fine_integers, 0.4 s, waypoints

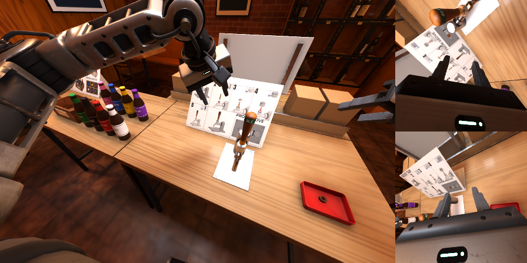R 483 -289 315, 71 21 -67, -8 -92 -37, 50. L 479 60 317, 44 -24 -86, -31 86 -40, 53. Base. Camera 121 21 495, 72 19 -67, 25 -97 0
48321,-28907,31458,-25887,3096,-10700,5020,47901,6038,31656,-5654,26420,-4765,5250,0,0,0

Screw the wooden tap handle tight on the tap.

48331,-28853,31482,-25916,3103,-10682,5020,48145,11918,31701,-5172,24080,-6707,5250,-30,-2,-3
